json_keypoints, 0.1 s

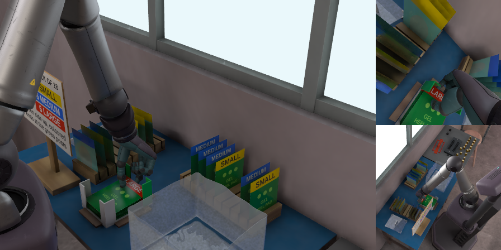R 381 171 40, -31 -17 -93, 91 22 -35, 14, tips 15 26 124, 15 68 125, 7 43 72, -10 40 66, -21 39 59. Base. Camera 51 -711 707, 43 77 -48, 87 -49 1
{"arm": {"points": [418.2, 192.3, 152.1, 364.9, 167.6, 46.1, 396.3, 175.1, 34.2], "thumb": [14.9, 26.1, 124.4], "index": [15.2, 68.1, 125.1], "middle": [6.6, 43.0, 71.6], "ring": [-10.0, 40.1, 65.9], "little": [-21.2, 39.5, 59.3]}, "base": [0.0, 0.0, 0.000]}

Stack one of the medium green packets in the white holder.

{"arm": {"points": [424.3, 193.9, 154.7, 372.7, 169.4, 47.7, 404.4, 177.2, 36.2], "thumb": [14.9, 26.2, 124.4], "index": [15.2, 67.8, 125.1], "middle": [6.6, 43.0, 73.6], "ring": [-10.0, 40.1, 66.0], "little": [-21.6, 39.6, 58.7]}, "base": [0.1, 0.0, 0.000]}
